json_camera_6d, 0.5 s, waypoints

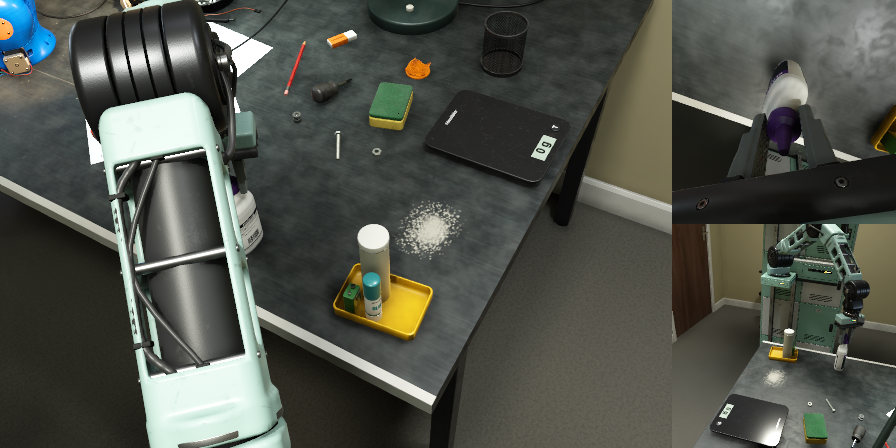R -160 -58 1022, 8 63 77, 99 -11 -1, 29. Camera 885, -8 -63 -78
{"arm": {"position": [-0.160, -0.058, 1.022], "rotation": [-0.082, -0.770, 0.633, 0.994, -0.112, -0.008], "gripper": 0.029}}

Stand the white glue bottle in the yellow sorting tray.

{"arm": {"position": [-0.137, -0.114, 0.976], "rotation": [-0.086, -0.771, 0.631, 0.993, -0.121, -0.012], "gripper": 0.019}}
